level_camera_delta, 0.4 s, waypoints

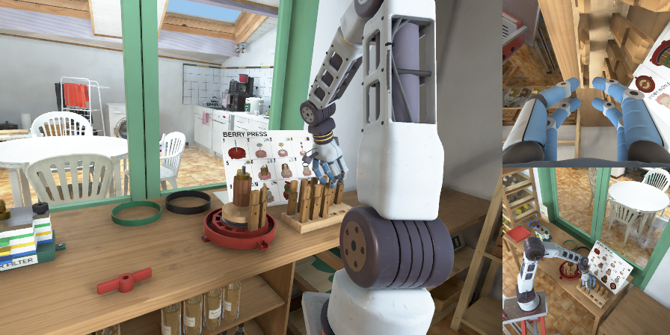R 285 280 891, 36 91 23, -54 1 84, 19, tips 19 -17 146, 18 17 147, -18 17 146, -18 -17 147. Camera 437, 2 28 96, 100 -7 0

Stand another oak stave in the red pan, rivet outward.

R499505500500500500498t500501500i500498500m500499500r500502500
